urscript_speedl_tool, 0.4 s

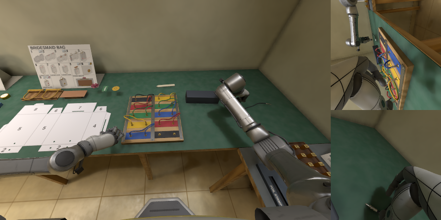R 446 584 576, 4 100 1, 92 -4 40, 20, tips 16 25 122, 17 76 124, 7 47 80, -11 43 71. L -261 548 336, -12 49 87, -99 0 -14, 20, tips 15 -25 123, 17 -76 124, 7 -47 80, -11 -44 71. Base. Head -2 49. Camera 629, 0 75 66, 100 0 0

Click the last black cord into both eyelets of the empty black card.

speedl(in_tool([0.007, -0.009, 0.072, 0.02, 0.01, 0.00]), a=5) # right
rq_move(230) # right
set_thumb([0.002, 0.019, 0.001]) # right
set_index([0.004, -0.022, 0.001]) # right
set_middle([0.000, 0.000, 0.000]) # right
set_ring([0.000, 0.000, 0.000]) # right
speedl(in_tool([0.000, 0.000, 0.000, 0.00, 0.00, 0.00]), a=5) # left
rq_move(206) # left
set_thumb([0.000, 0.000, 0.000]) # left
set_index([0.000, 0.000, 0.000]) # left
set_middle([0.000, 0.000, 0.000]) # left
set_ring([0.000, 0.000, 0.000]) # left
set_base([0.000, 0.000, 0.000])
set_head([0.00, 0.00])
